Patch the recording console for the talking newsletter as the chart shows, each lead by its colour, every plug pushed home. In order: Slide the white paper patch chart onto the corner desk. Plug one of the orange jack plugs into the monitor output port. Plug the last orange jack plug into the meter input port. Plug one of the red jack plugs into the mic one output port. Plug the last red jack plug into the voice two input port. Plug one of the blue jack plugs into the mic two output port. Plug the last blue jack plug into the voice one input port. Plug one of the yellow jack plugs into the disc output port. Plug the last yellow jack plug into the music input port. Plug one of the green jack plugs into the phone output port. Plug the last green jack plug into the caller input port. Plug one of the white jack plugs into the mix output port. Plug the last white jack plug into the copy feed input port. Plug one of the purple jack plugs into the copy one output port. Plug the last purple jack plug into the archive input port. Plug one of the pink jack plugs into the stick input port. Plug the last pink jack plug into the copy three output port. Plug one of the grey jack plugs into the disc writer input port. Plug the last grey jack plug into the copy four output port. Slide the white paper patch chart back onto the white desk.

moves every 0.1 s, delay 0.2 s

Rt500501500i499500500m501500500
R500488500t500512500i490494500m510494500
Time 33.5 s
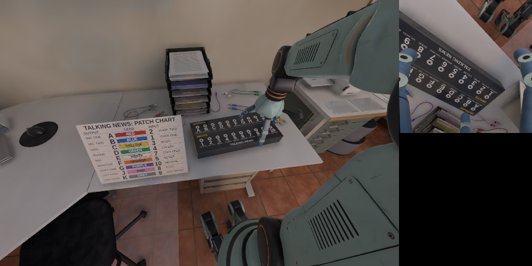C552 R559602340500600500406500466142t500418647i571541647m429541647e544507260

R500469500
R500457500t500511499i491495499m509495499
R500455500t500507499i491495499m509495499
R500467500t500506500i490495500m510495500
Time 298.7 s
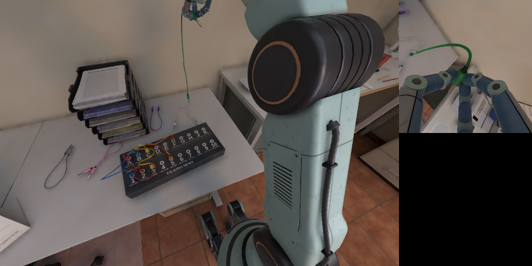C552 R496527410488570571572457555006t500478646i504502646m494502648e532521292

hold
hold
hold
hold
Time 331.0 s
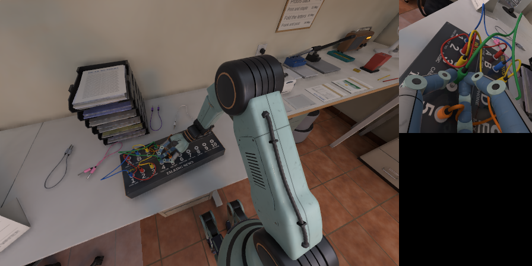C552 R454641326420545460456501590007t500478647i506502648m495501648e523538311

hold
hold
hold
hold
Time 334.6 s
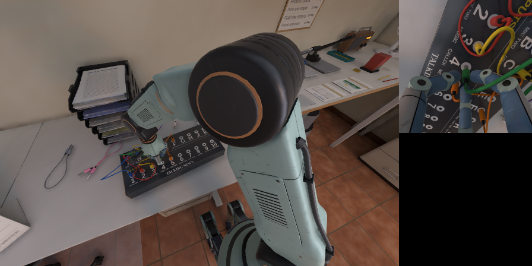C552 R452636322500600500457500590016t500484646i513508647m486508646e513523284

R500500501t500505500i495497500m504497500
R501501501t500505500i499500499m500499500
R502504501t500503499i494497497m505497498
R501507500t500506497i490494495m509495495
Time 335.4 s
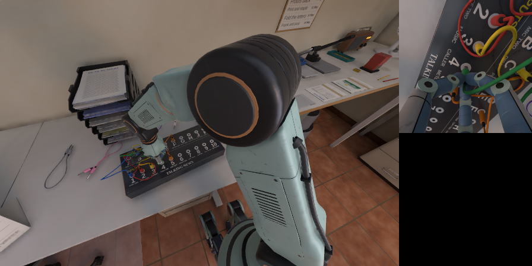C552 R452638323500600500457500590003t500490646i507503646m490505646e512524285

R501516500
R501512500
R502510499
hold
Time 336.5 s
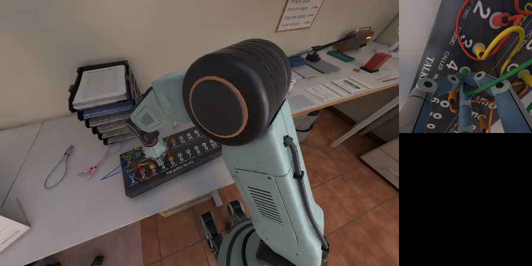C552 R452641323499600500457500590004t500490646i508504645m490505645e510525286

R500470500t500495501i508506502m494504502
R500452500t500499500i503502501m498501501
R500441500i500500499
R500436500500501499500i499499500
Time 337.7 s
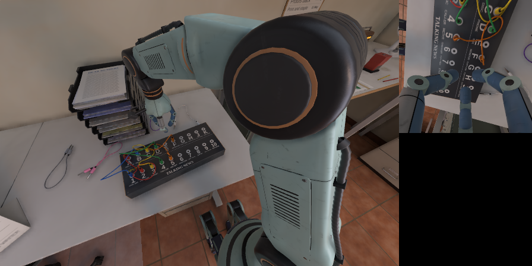C552 R468604347506600497492504600024t500480647i517510647m483510647e521521288

R533522555500527495500
R533523555500527496500
R532526554501527496500
R531531552501525496500
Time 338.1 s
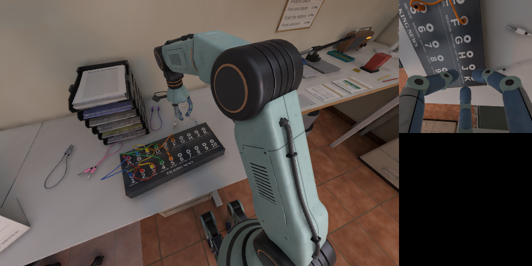C552 R483613371510599492533504594024t500480647i517510647m483510647e520534305

R529537548500523496500
R525545542500521496500
R519549533500518497500
R511546519501513498500
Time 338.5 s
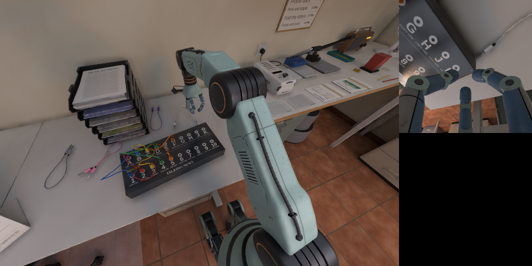C552 R496628393512598487566503575024t500480647i517510647m483510647e521556323

R504539507501508499500
R500522501501503499500
R499508501
R499501500
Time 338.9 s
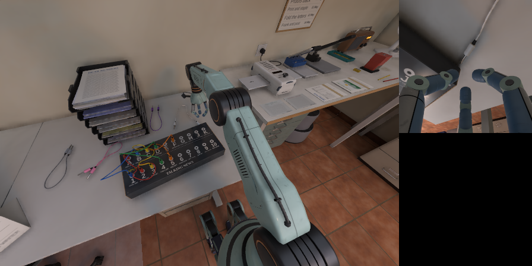C552 R501646399512598484578501563024t500480647i517510647m483510647e522568328

hold
Rt500490500i491495500m508495500
Ri490494500m510494500
hold
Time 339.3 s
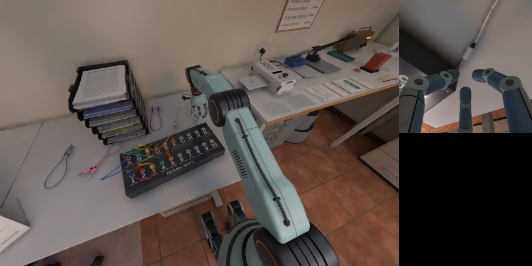C552 R501646400512598485578500563024t500480647i517510647m483510647e522568328

Ri495497499m505497499
hold
hold
hold
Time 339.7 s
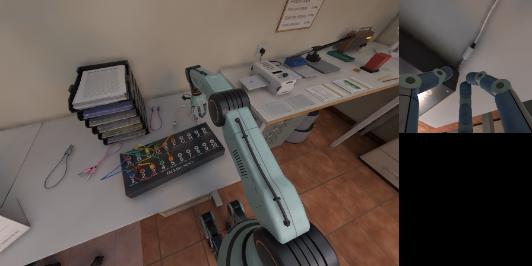C552 R501646400512598485578500563015t500470647i508504647m493504647e522568328

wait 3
R498516505501500501500
R497533510502500502500
R498540509502500502500
R500537504502500502500
R501523501
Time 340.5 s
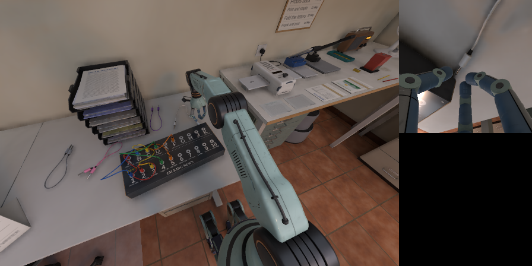C552 R500656402510599487578500563015t500470647i508504647m492504647e521576330

hold
R500504500
Ri502502502
Rt500505500i497499501m505498500
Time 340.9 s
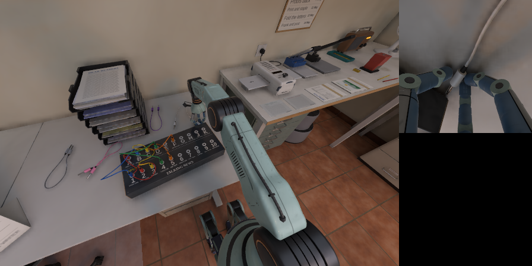C552 R500663403509599488578501563015t500470646i506503646m492504647e521577331

hold
Rt500505500
Rt500505500
Rt500503499i496498498m507497496
Rt500509496i488493492m515493490
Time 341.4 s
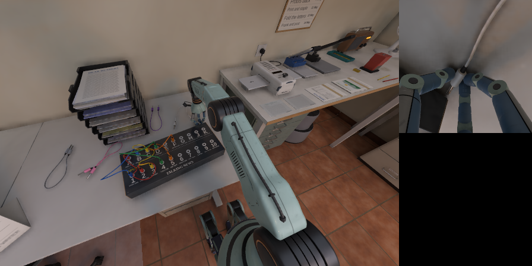C552 R500662403509599488578500563010t500475647i505502647m492503648e521577331

Rt500515493i480489485m523488483
Rt500517493i478488484m525487482
Rt500516493i479489484
Rm524488483
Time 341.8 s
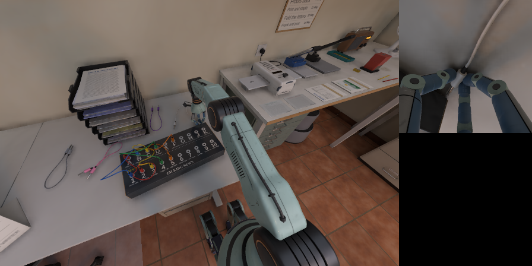C552 R500663403509599488578500563006t500477646i504501646m494502647e521577331

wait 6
R500502500
R500498499
R500492499
R500484500t500513494i482491487m521490485
R500482500t500510496i485492490m518492488
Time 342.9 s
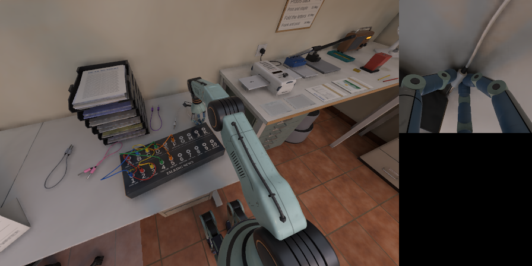C552 R500661403509599488578501563006t500477646i504501646m494501647e521576331

R500483500
R500486500
R500492500
R500497500
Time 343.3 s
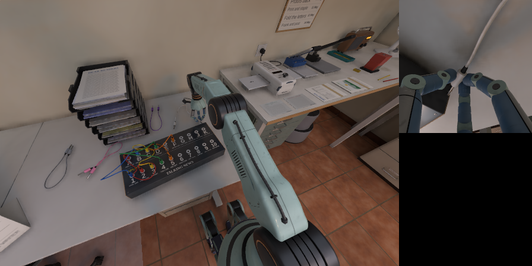C552 R500654403509599488578501563007t500477646i504501646m494502647e522573330

hold
hold
R498484499
R496467498500499501500
R491452496498496503500
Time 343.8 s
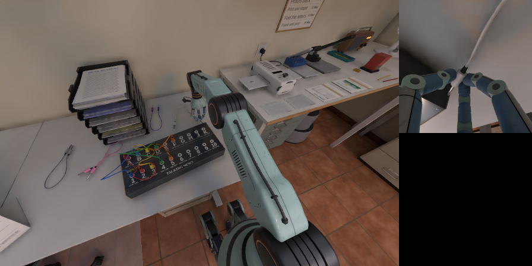C552 R500653403509599488578501563007t500477646i504501646m494502647e522571329

R486444493497493505500
R482441491498492508500t500512495i482491488m520490487
R479439489500490510500t500514494i481490486m522489485
R477440488502489512500t500516493i479489484m524488483
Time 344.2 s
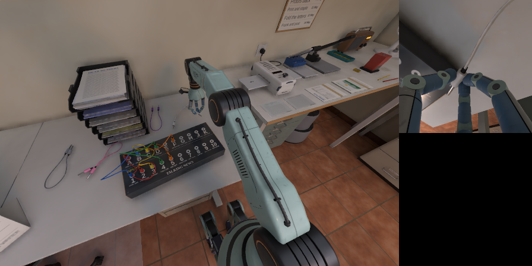C552 R495631401504599487573506569007t500477646i504501646m494502647e522564326

R477440489503489513500m524488482
R479440490505489514500i478489484
R481440492507489516500
R483436494509488518500
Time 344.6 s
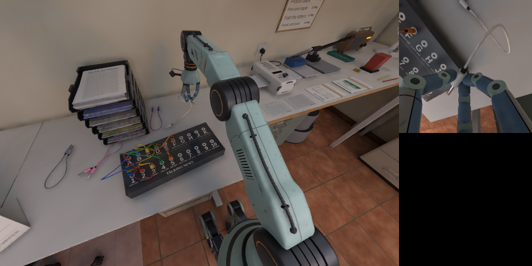C552 R484604396488599490559515580006t500477646i504501646m494501647e523551320

R485435497512487519500
R487435500515486519500
R489435503517487519500
R493436506518488519500
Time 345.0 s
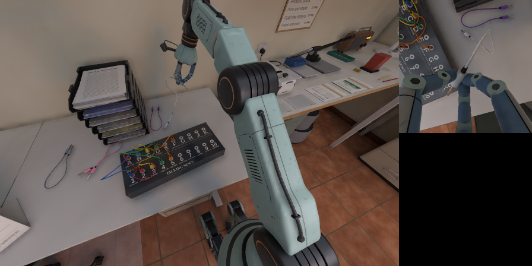C552 R476576394464593502538513592006t500477646i504501646m494501647e527539313

R495439508519489519500
R497451510518493516500
R499466511514496512500
R501481511510498508500
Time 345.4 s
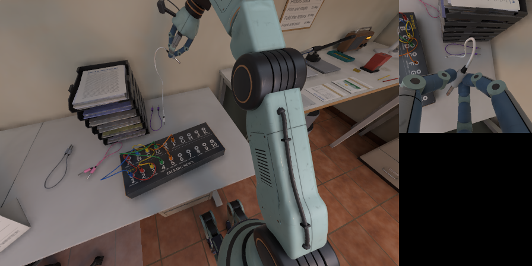C552 R473549397439577517520494598006t500477646i504501646m494501647e533533309

R503495512506499504500
R503500511504500503500t500511495i484492489m518492488
R503501511504500503500
R504500511505500502500
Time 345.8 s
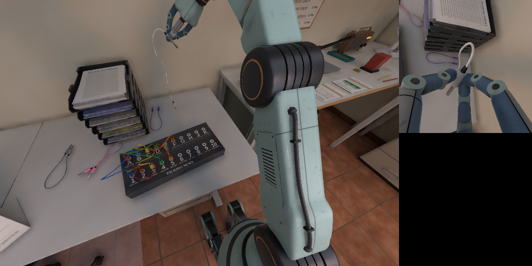C552 R473541402431568525518483597006t500477646i504501646m494501647e535533309

R504501512504500502500
R504502511503501502500
R504505511503500502500
R503515509500498502500
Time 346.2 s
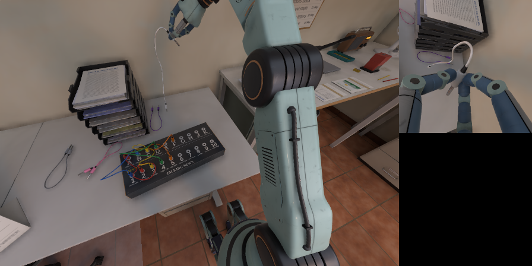C552 R475542408429564529519478596007t500477646i504501646m494501647e536534310

R502530508497495502500
R499547504493491502500
R497557498490487501500
R493561488487483501500
